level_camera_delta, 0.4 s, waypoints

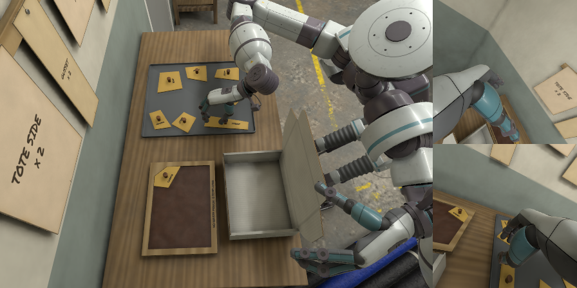R -17 863 602, -21 97 -12, -96 -18 22, 35, tips 21 30 153, 34 85 155, 9 86 154. L 185 550 134, -83 33 45, 43 -15 89, 119, tips 21 13 152, 30 -130 154, 6 -130 154. Base. Camera 1834, -1 87 49, 100 1 0

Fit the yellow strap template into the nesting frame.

R542535545513511475501t500499500i500499500 L499499499 B500500500
